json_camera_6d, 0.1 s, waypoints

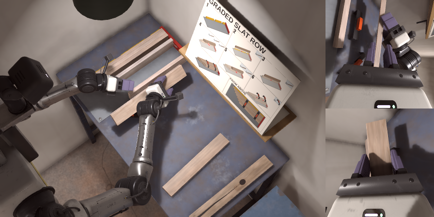R 8 -96 1866, 35 -57 74, 46 79 40, 52. L -133 -93 1818, 90 7 44, 42 20 -89, 23. Camera 1800, -3 -42 -91
{"right": {"position": [0.008, -0.096, 1.866], "rotation": [0.815, -0.204, -0.543, 0.463, 0.793, 0.396], "gripper": 0.052}, "left": {"position": [-0.133, -0.093, 1.818], "rotation": [0.150, -0.978, -0.147, 0.419, 0.197, -0.886], "gripper": 0.023}}

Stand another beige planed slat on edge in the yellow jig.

{"right": {"position": [0.009, -0.096, 1.865], "rotation": [0.811, -0.208, -0.546, 0.467, 0.793, 0.391], "gripper": 0.042}, "left": {"position": [-0.132, -0.091, 1.819], "rotation": [0.150, -0.977, -0.154, 0.419, 0.204, -0.885], "gripper": 0.023}}
